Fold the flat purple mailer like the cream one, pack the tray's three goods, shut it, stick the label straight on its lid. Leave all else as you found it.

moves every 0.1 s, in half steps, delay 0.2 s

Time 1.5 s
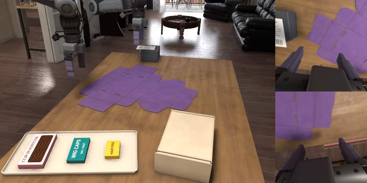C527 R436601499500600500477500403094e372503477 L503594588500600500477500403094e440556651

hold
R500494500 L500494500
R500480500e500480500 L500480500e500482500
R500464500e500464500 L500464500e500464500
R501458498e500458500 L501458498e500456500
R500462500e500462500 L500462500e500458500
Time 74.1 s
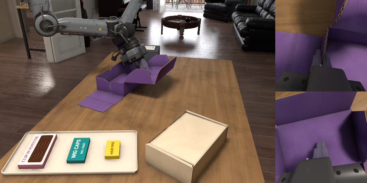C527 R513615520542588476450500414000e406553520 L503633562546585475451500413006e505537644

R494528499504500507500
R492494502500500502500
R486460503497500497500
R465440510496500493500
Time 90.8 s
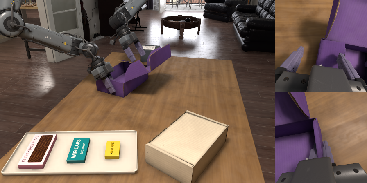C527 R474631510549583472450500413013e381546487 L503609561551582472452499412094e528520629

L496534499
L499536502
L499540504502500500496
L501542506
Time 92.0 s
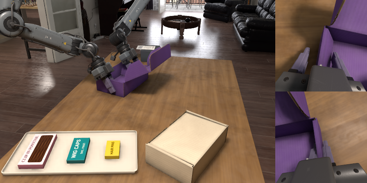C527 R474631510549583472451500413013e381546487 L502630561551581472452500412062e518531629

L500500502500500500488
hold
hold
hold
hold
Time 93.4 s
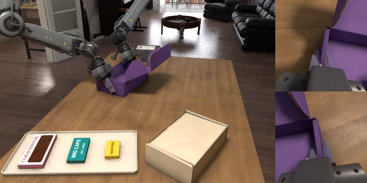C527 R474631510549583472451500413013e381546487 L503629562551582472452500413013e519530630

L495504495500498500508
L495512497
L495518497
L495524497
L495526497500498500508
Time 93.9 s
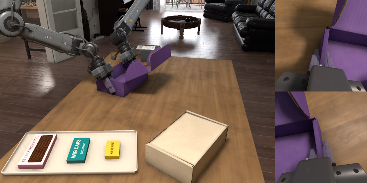C527 R474631510549583472451500413013e381546487 L503630562551582472451500413013e518530630

L497528497
L497528495
L499526494497500495510
L499526494496500493503
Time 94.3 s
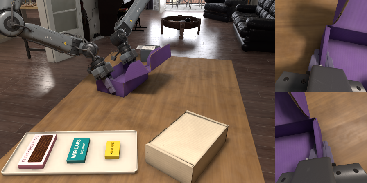C527 R474631510549583472451500413013e381546487 L503631562548583474452500412014e517531633

hold
hold
hold
hold
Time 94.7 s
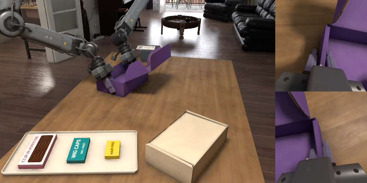C527 R474631510549583472451500413013e381546487 L502632562547584473451499413024e517531634

L501522496
L501514496
L501504496
L501504496
hold
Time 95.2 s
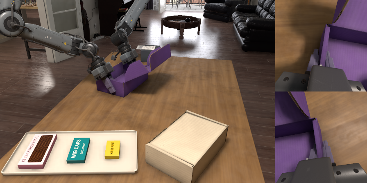C527 R474631510549583472451500413013e381546487 L502631562547584473451500413017e517531633

hold
R498500500500500500500
hold
hold
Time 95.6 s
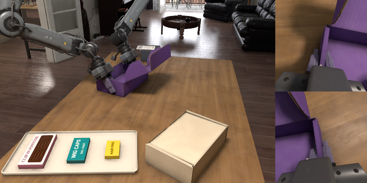C527 R474631510549583472451500413013e381546487 L503631562549583472451500413017e517531632

hold
R498500500500500500517
hold
hold
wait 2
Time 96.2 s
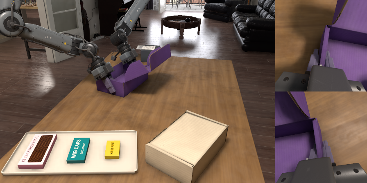C527 R474631510549583472451500413016e381546487 L503631562549583473451500413017e517531632

hold
R498494499
R496472499500498502500
R486448503504498509500 L497508497497498497540
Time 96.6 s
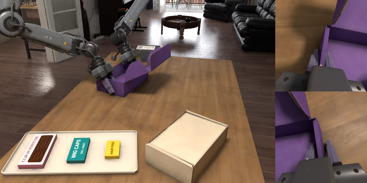C527 R474631511549583473451500413030e380546487 L503631562549583473451500413017e517531632

R468426512508498519500 L497508497497498497540
R455418517512496524500 L497508497499498496540
R449426504512492524500 L498508499499498496539
R456444490507486523505 L497504497
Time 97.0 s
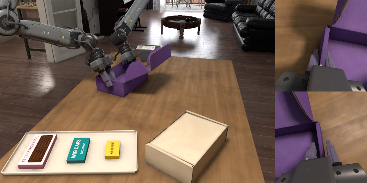C527 R470618513541588478453500412030e376542482 L503631562549583472451500413030e517531632

R469468481505476521500 L497494497
R480488476502468518509 L500488498
R481498474500466516500
R487498470499466515504 L500498502
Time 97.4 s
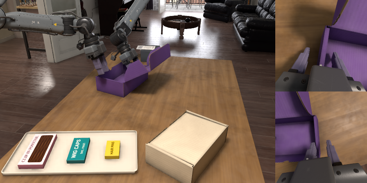C527 R462607510528595487466498406031e363539486 L503630561550582473452500412062e518531631

R486500468499466515500 L505498505
R484502469501466514504 L507498511
R486500468501466514500 L510500516
R486500466499466515504 L510500518
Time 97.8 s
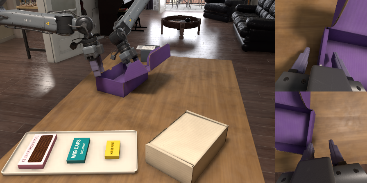C527 R458607504520598494492495400047e359542514 L503629562551582472452500412062e519530631

R485500460497464513500 L510498516
R481502453499464513504 L507498511
R478504443498464511500
R479506447499470506500
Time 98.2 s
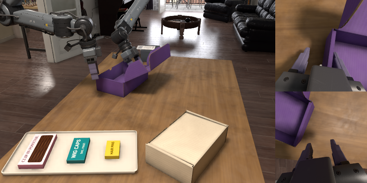C527 R454607496511599498519496402055e370545534 L505629566551582472452500412062e520528634

R488502468499484502500e518502516
Re487498497
R500500500e477496489
Re479496490
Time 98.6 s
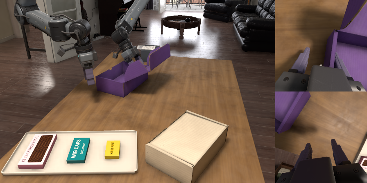C527 R451608488507600500536497407055e376546540 L505629566551582472452500412062e520528634

hold
R494502483500494500504e502500501
R482508449499478502500e535506516
R478510443499474502500e545508518
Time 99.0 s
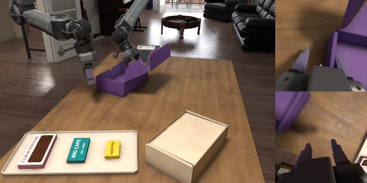C527 R451608488507600499537497407055e375545540 L505629566551582472452500412062e520528634

R488504468498484500500e518504506
Re491498496
Re484498492
Re488500491
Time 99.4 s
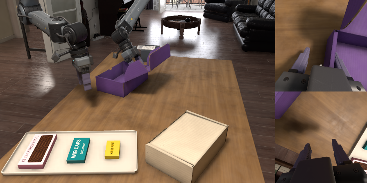C527 R448609479507600500549497413059e380546542 L505629566551582472452500412062e520528634

R500500498e489500490
Re491500490
R496502491500496500504
R484508459500482502500
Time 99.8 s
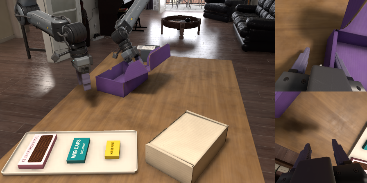C527 R448609479506600500549497413059e378546540 L505629566551582472452500412062e520528634

R473512428499468502508
R468512417499464502500e554516483
R468512417499464502512e548518468
R468512417499462502500e544516461
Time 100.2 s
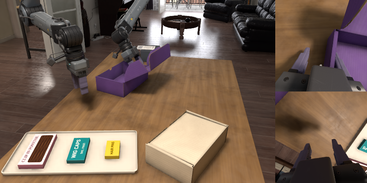C527 R443611468505600500563497422062e388549540 L505629566551582472452500412062e520528634

R466512418499462502504
R468510415497462503500
R468512415497462503504
R466512416499464502500
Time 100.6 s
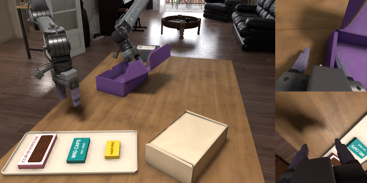C527 R436614450504600501582497443075e398552530 L505629566551582472452500412062e520528634

R468512417499464502504
R468512417497464503500
R468512417497464503504
R468510417499464502500
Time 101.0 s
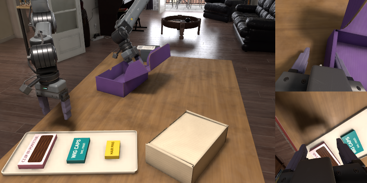C527 R429616432502600501595498468083e402553515 L505629566551582472452500412062e520528634

R470510423499464502500
R475508436498470500500
R481506455498480500500
R491502479
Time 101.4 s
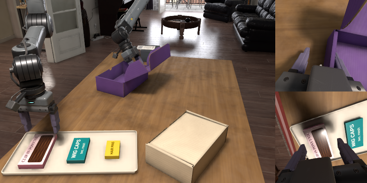C527 R422619414500600500600500495087e403552500 L505629566551582472452500412062e520528634

R499500494500498500503
R500502502500500500500
hold
R500500500
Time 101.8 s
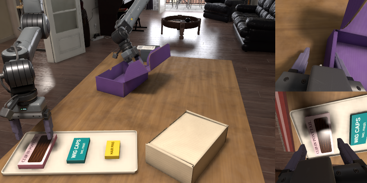C527 R421619410500600500600500502087e402552497 L505629566551582472452500412062e520528634

hold
hold
hold
hold
hold
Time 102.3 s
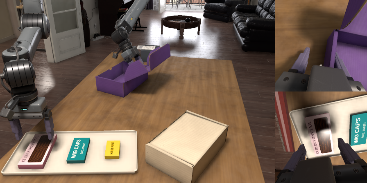C527 R421619410500600500600500502090e402552497 L505629566551582472452500412062e520528634

L502500500
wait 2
R500514500500500500497
R500532500
R499546502
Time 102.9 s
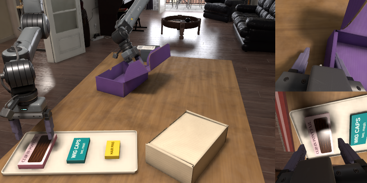C527 R421621410500600500600500502090e402552497 L505629566551582472452500412062e520528634

R500554502
R500550500500500500497
R500536500
R500518500
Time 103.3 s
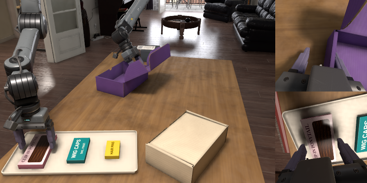C527 R421631410500600500600500502084e400551494 L505629566551582472452500412062e520528634

hold
hold
R500500500500500500497
hold
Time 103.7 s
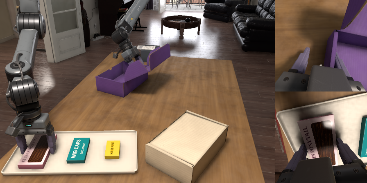C527 R421634410500600500600500502084e400551493 L505629566551582472452500412062e520528634

R500500500500500500497
hold
R500500500500500500497
hold
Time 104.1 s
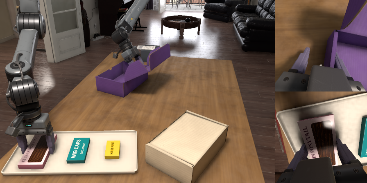C527 R421634410500600500600500502078e400551493 L505629566551582472452500412062e520528634

R500500500500500500497
hold
R500500500500500500497
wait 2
R500476500500502500500
R500448500500504500500
R503422503500506500500
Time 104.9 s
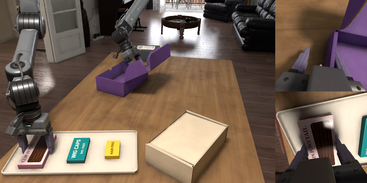C527 R421633410500600500600500501074e400551494 L505629566551582472452500412062e520528634

R505408511500506500500
R517420537500508500500
R528442565500508500500
R535470586502508500500
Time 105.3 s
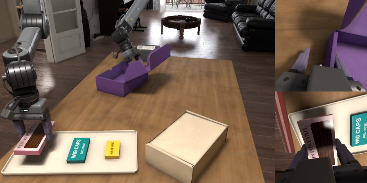C527 R422616412500600499600500497074e403552502 L505629566551582472452500412062e520528634

R538490594502508500500
R541498597500508500500
R541500597500506500500
R539502596502506500500
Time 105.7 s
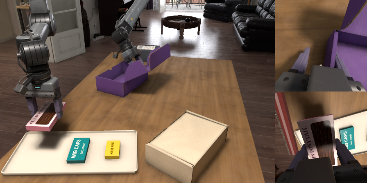C527 R429610431500600500600500491074e402553519 L505629566551582472452500412062e520528634

R539500596502506500500
R541500595500508500500
R541500595500508500500
R539500596502506500500
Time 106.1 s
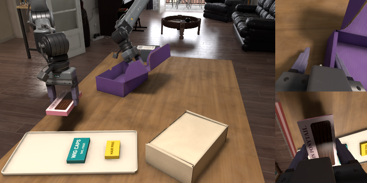C527 R438610452500600499599500486074e393551532 L505629566551582472452500412062e520528634

R540500593502506500500
R540500593500506500500
R541500595500506500500
R541500595501508498500
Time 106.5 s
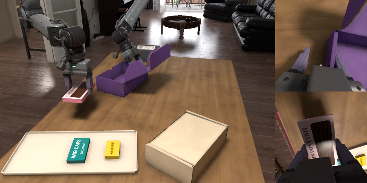C527 R447610473500600500598500480074e380548534 L505629566551582472452500412062e520528634

R541500595501508498500
R543500595500508500500
R544500592500510500500
R548500589502512500500
